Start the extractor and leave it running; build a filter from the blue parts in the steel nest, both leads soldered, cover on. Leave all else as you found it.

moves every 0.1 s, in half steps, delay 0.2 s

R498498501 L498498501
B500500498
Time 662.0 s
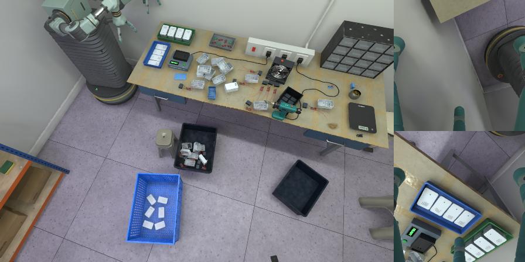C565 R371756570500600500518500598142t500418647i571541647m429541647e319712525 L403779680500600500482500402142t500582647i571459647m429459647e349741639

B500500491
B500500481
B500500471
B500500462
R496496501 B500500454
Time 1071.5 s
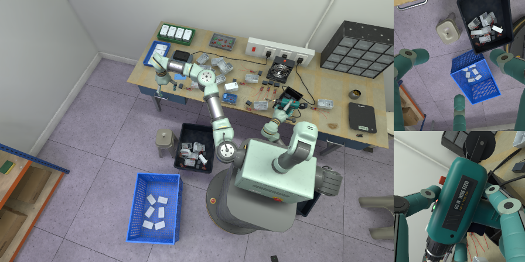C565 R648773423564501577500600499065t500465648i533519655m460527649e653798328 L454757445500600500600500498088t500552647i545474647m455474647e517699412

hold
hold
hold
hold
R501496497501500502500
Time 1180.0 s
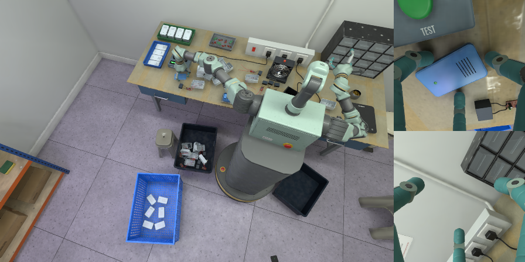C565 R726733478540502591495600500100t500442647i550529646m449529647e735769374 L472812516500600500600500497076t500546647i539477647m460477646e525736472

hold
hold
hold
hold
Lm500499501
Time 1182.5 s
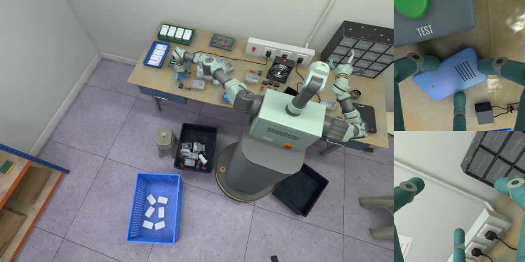C565 R727733478540502591495600500100t500442647i550529646m449529647e735769374 L472813516500600500600500498056t500533637i532482639m468482639e523738471

Li487507495m513507495
Lt500494500i486508495m514508495
Lt500493499i485508494m515508494
Li484509494m516509494
Lt500492498i483509493m517509493
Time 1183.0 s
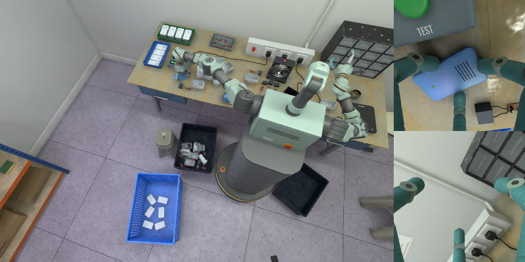C565 R727733478540502591494600500100t500442647i550529646m449529647e735769374 L472813516501600500600499498056t500533637i532482639m468482639e523737471

Lt500491498i482510492m518510493
hold
hold
hold
hold
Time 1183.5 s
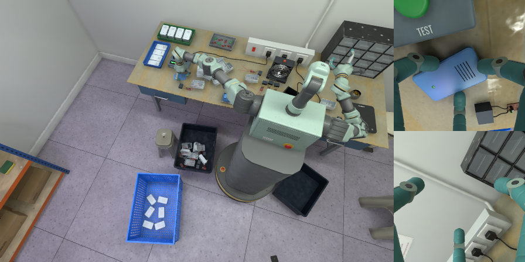C565 R727733478540502591494600500100t500442647i550529646m449529647e735769374 L472813516501600500600499498056t500533637i532482639m468482639e523737471

L501506497
L501502497
L501496497
L501486497
L501474497
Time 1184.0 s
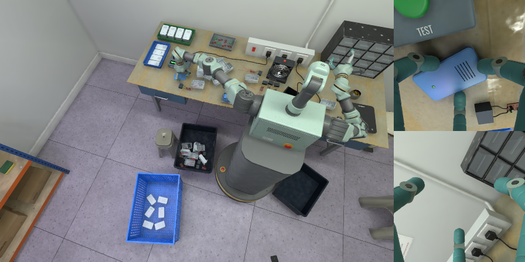C565 R726733478540502591495600500100t500442647i550529646m449529647e735769374 L472813516501600500600499498055t500533637i532483639m468482639e523737471

L503460497
L504442494
L507426491
L511410485
L518398480
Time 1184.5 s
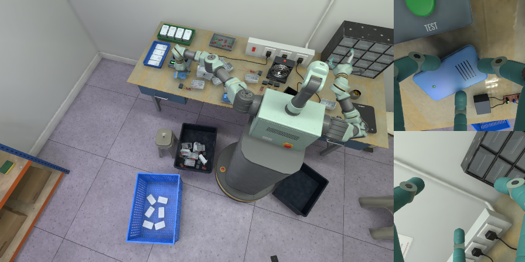C565 R726733478540502591495600500100t500442647i550529646m449529647e735769374 L472807516500600500600500497055t500534639i533484639m468484639e527734474

L522392473e552426530
L524392472
L521408475
L516430479
L508456486
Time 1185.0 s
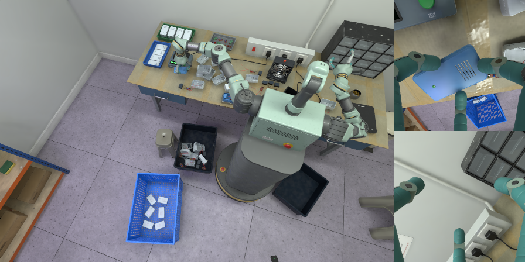C565 R726733478540502591495600500100t500442647i550529646m449529647e735769374 L475788512500600501600500497055t500534639i533484639m468484639e536722479

hold
hold
Lt500489496i481508492m518507492
hold
hold
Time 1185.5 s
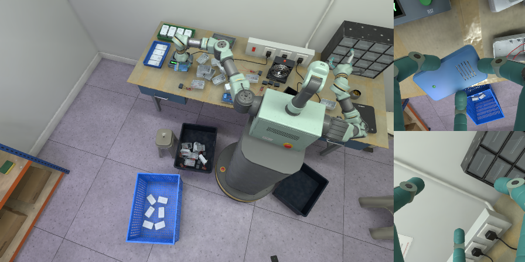C565 R726733478540502591495600500100t500442647i550529646m449529647e735769374 L477781510500600500600500497055t500534639i533484639m468484639e540715480

hold
hold
hold
hold
hold
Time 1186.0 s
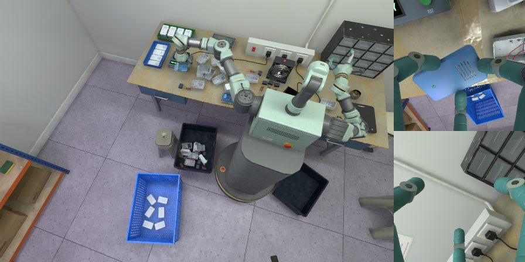C565 R726733478540502591495600500100t500442647i550529646m449529647e735769374 L477781510500600500600500497055t500534639i533484639m468484639e540715480

hold
hold
hold
hold
hold
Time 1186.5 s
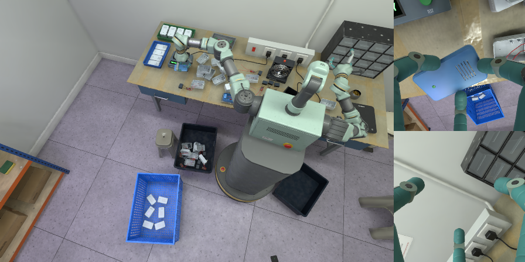C565 R726733478540502591495600500100t500442647i550529646m449529647e735769374 L477781510500600500600500497055t500534639i533484639m468484639e540716480

hold
Li481507492m519506492
hold
hold
hold
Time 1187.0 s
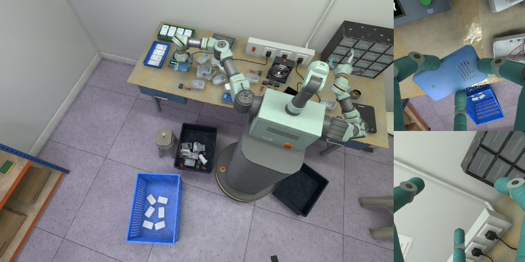C565 R726733478540502591495600500100t500442647i550529646m449529647e735769374 L477781510500600500600500497055t500533639i533484639m468484639e540716480

hold
hold
hold
hold
hold
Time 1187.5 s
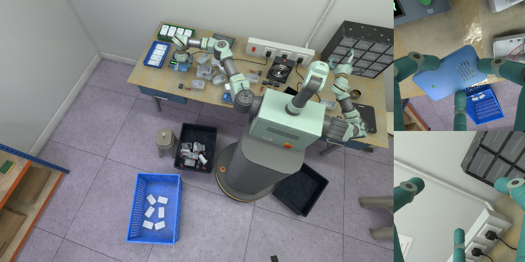C565 R726733478540502591495600500100t500442647i550529646m449529647e735769374 L477781510500600500600500497055t500533639i533484639m468483639e540716480

hold
hold
hold
hold
hold
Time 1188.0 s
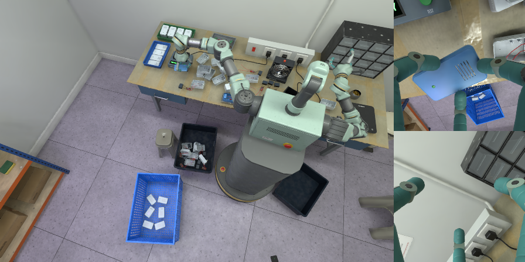C565 R726733478540502591495600500100t500442647i550529646m449529647e735769374 L477781510500600500600500497055t500533639i533484639m468483639e540716480

hold
hold
hold
hold
B498500501
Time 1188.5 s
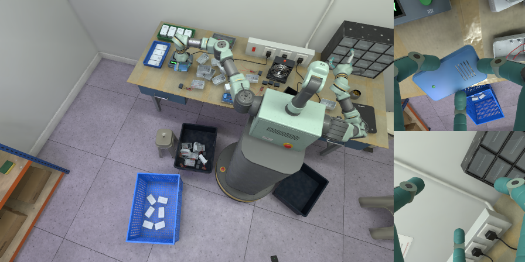C565 R726733478540502591495600500100t500442647i550529646m449529647e735769374 L477781510500600500600500497055t500533639i533484639m468483639e540716480

B488498505
B474495512
B465493516
B466493515
B478496510
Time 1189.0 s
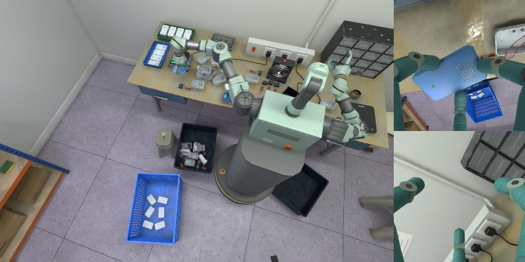C565 R723734475538503592495600500100t500442647i550529646m449529647e733769371 L472782502500600499600500500055t500533639i533484639m468483639e537715475

hold
hold
hold
hold
hold
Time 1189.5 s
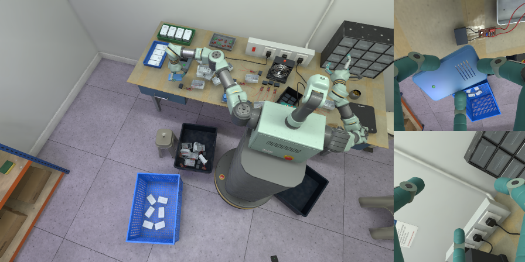C565 R719734470536502593494600500100t500442647i550529646m449529647e731769366 L468782491500600500600500502055t500533639i533484639m468483639e532716463

hold
hold
hold
L503500503
Li480506493m519505493
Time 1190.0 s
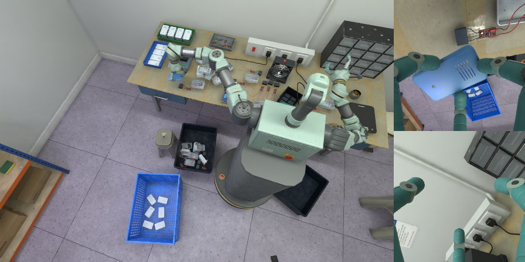C565 R718733468536502593495600500100t500442647i550529646m449529647e731769365 L467781489500600500600500502055t500533639i533484639m468483639e532716463

hold
hold
hold
hold
hold
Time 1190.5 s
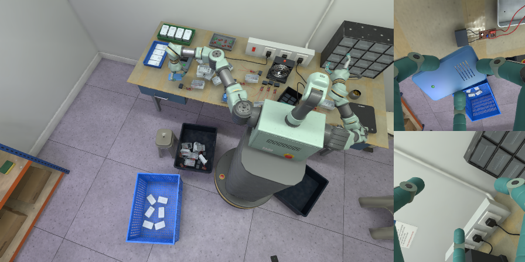C565 R718733469536502593495600500100t500442647i550529646m449529647e731769365 L467781490500600500600500502055t500532639i533483639m468482639e532716463

hold
hold
hold
hold
hold
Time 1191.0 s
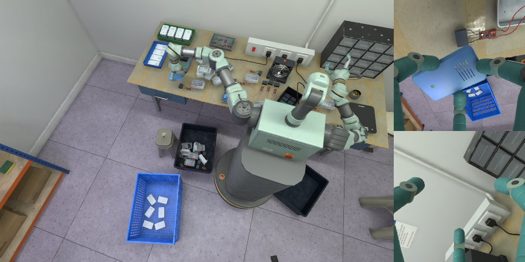C565 R718733469536502593495600500100t500442647i550529646m449529647e731769365 L467781490500600500600500502055t500532639i533483639m468482639e532716463

hold
hold
Le498490501
Le497474497
R501498497 Le492458497
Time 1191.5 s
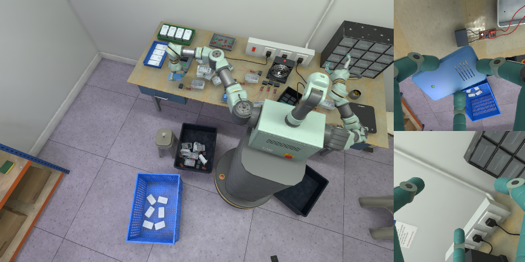C565 R718733469536502593495600500100t500442647i550529646m449529647e731769365 L467781490500600500600500502055t500532639i533483639m468482639e532715463

Le487450494
Le486450492
Le485446489
Le482450487
Le479450484
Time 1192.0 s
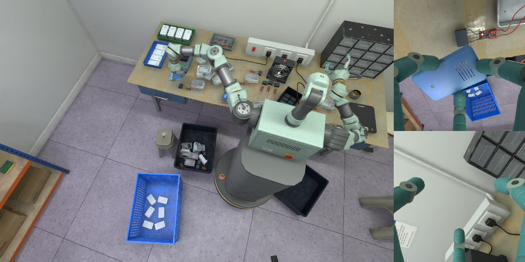C565 R718733469536502593495600500100t500442647i550529646m449529647e731769365 L467781490500600500600500502055t500532639i533483639m468482639e530708462

L501494497e479458484
L502490499e485470489
L504484499
L507476497
L516472492500502500500
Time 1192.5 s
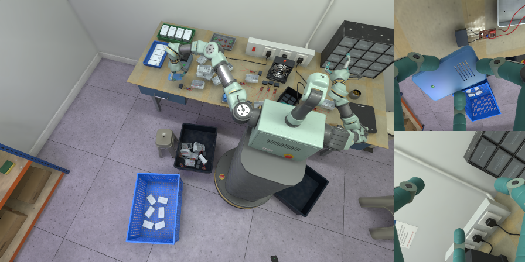C565 R718733469536502593495600500100t500442647i550529646m449529647e731769365 L467780490500600500600500502055t500532639i533483639m468482639e526698459

L537470486
L564476476500506500500
L599486467500508500500
L624496460500510500500e622454516
L642504453500510500500e635456511
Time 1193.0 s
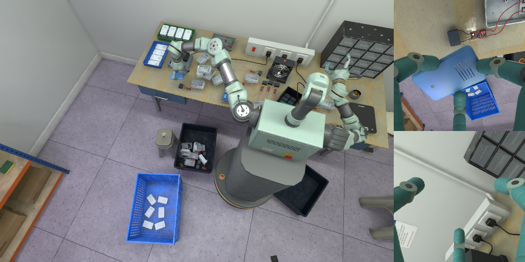C565 R718733469536502593495600500100t500442647i550529646m449529647e731769365 L474776488500600500600500500055t500532639i533483639m468482639e532693460

L652508449500512500500e643460504
L655510446498512501500e642464496
L657512445498512501500t500492496i479507491e641472489
L657512445498512501500
L657512445499512498500
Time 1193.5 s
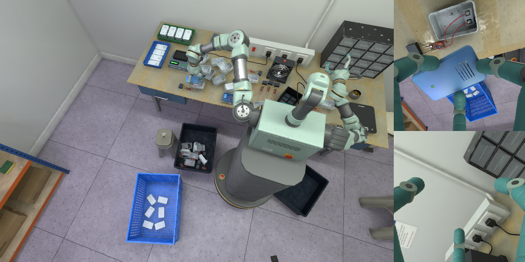C565 R718733469536502593495600500100t500442647i550529646m449529647e731769365 L502778479500600501600500493055t500532639i533483639m468482639e557684462

L657512445499512498500
L656512448499512498500
L656512448499512498500
L651512447498512501500
L638510452498512501500e617494437
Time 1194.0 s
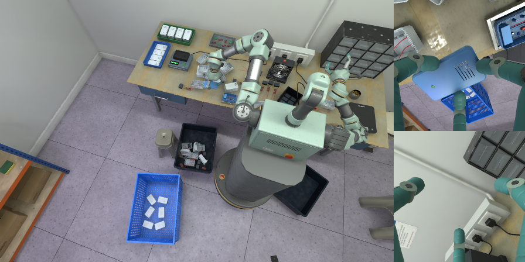C565 R718733469536502593495600500100t500442647i550529646m449529647e731769365 L533781469500600501599500484055t500532638i533482639m468482639e585680456

L619510457500510500500e597492440
L589506469499508498500e563486453
L560504477e541490467
L532502488
L512500493
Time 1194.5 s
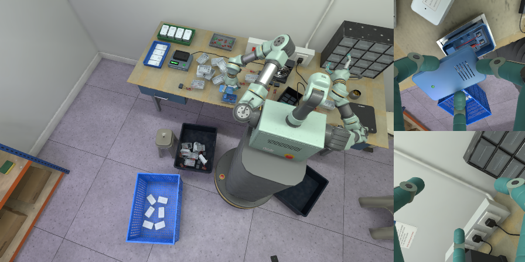C565 R719733469536502593494600500100t500442647i550529646m449529647e731769365 L559783460499600500597501477055t500532638i533482639m468482639e609677443

hold
hold
hold
hold
hold
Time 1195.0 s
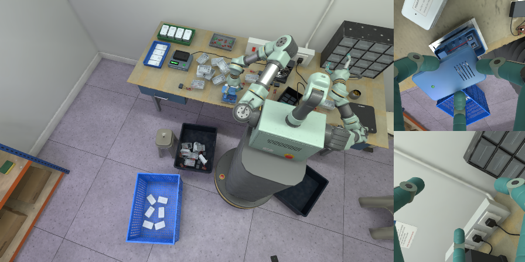C565 R719733469536502593494600500100t500442647i550529646m449529647e731769365 L561783459500600500597500477055t500532638i533482639m468482639e610677442

L496500500
L494500500
hold
hold
hold
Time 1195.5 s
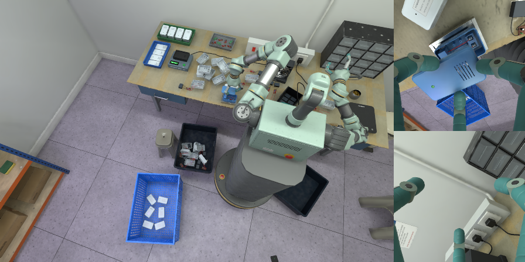C565 R719733469536502593494600500100t500442647i550529646m449529647e731769365 L561783460500600500597500477055t500532638i533482639m468482639e610677442

hold
hold
hold
Lt500493497m520506492
hold
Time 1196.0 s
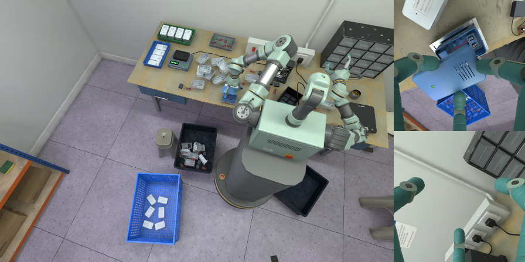C565 R719733469536502593494600500100t500442647i550529646m449529647e731769365 L561783460500600500597500477055t500532638i533482639m468482639e609677442

hold
hold
hold
hold
hold
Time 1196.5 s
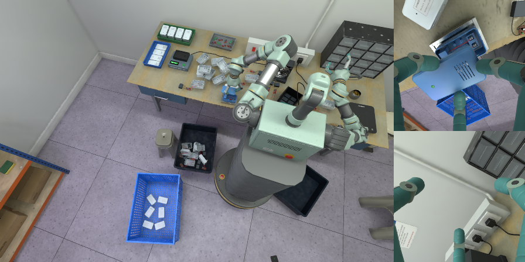C565 R719733469536502593494600500100t500442647i550529646m449529647e731769365 L561783460500600500597500477055t500532638i533482639m468482639e609677442

hold
hold
hold
hold
hold
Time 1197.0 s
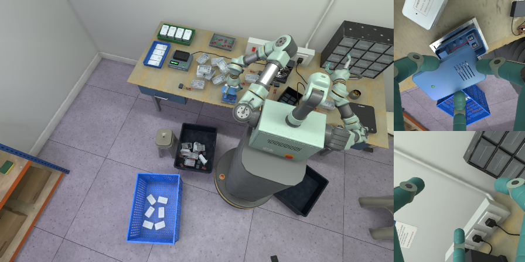C565 R719733469536502593494600500100t500442647i550529646m449529647e731769365 L561783460500600500597500477055t500532638i533482639m468482639e609677442

hold
hold
hold
hold
hold
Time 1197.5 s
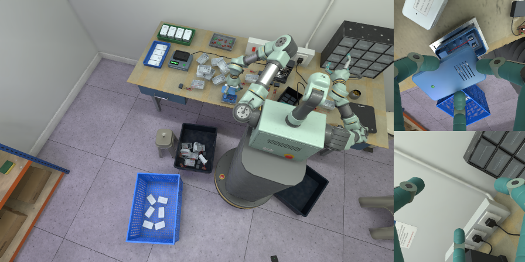C565 R719733469536502593494600500100t500442647i550529646m449529647e731769365 L561783460500600500597500477055t500532638i533482639m468482639e609677442

L501508497502500499500i479506492
L507518495
L514538491503500497500
L520550490502498495500
L520556490
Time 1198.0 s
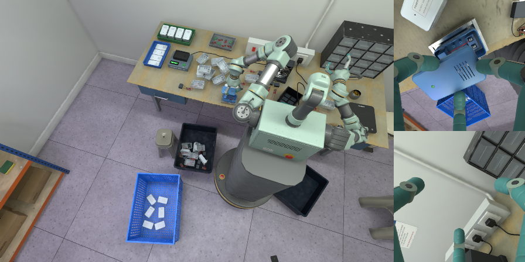C565 R719733469536502593494600500100t500442647i550529646m449529647e731769365 L562786459500600501597500477055t500532638i533482639m468482639e610679443

L516554492502498495500
L509542495
L503528497
hold
Lt500494498i478506491
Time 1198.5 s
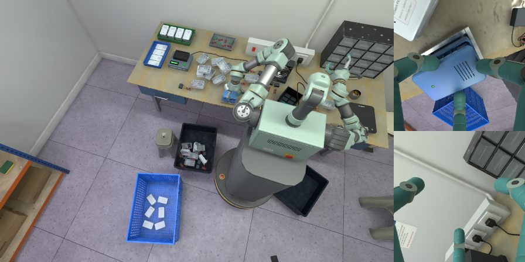C565 R719733469536502593494600500100t500442647i550529646m449529647e731769365 L565795458503600502597498478055t500532638i533482639m468482639e610685446

hold
L497500497
Li479506492
hold
hold
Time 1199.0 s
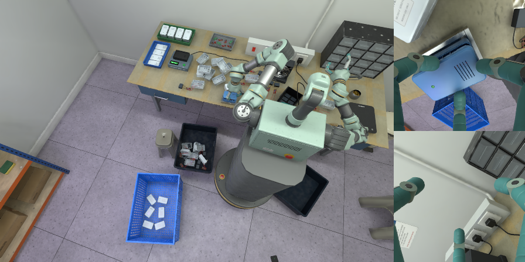C565 R719733469536502593494600500100t500442647i550529646m449529647e731769365 L565797458503600502597497478055t500532639i533482639m468482639e610687446

Li478506491
hold
hold
hold
hold
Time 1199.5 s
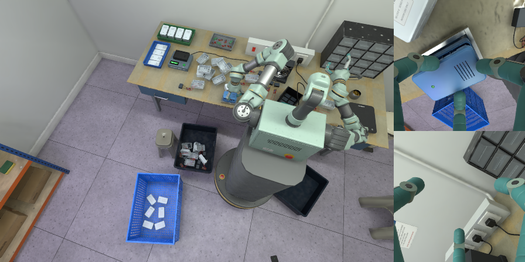C565 R719733469536502593494600500100t500442647i550529646m449529647e731769365 L565797458503600502597497478055t500532639i533482639m468482639e610687446

hold
hold
hold
hold
hold
